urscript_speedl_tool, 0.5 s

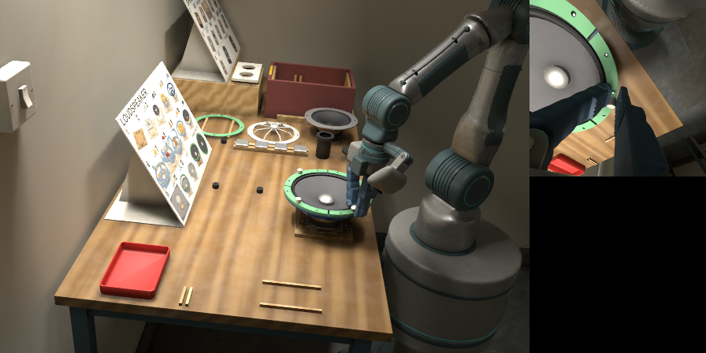R 267 660 1060, -7 100 -4, 49 0 -87, 12. Base. Camera 762, 4 49 87, 100 -8 0

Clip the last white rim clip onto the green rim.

speedl(in_tool([0.001, 0.000, -0.002, 0.00, 0.00, 0.00]), a=5)
rq_move(179)
set_base([0.000, 0.000, 0.000])
